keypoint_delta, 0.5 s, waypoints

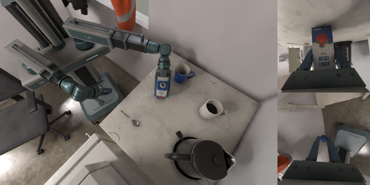R -239 738 357, 30 85 43, -74 49 -46, 26. L 86 655 289, -11 50 -86, 99 0 -12, 54. Camera 1585, -5 90 42, 100 6 0

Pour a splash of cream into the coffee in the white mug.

R500500500496503497505497503 L502494503493485493502485493
